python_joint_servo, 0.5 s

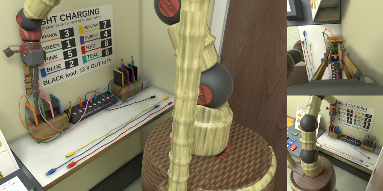R joints -16 26 21 81 12 49 98, 659 227 215, 2 16 -99, 100 0 2, 21. Torso joints 260. Base. Camera -239 533 695, 60 -62 -51, -72 -70 0
arm.servo_j([-0.281, 0.455, 0.367, 1.411, 0.206, 0.849, 1.716])
arm.gripper.move(0.021)
torso.move(0.260)
base.move(0.000, 0.000, 0.000)

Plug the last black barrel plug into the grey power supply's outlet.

arm.servo_j([-0.300, 0.259, 0.371, 1.576, 0.093, 0.907, 1.812])
arm.gripper.move(0.018)
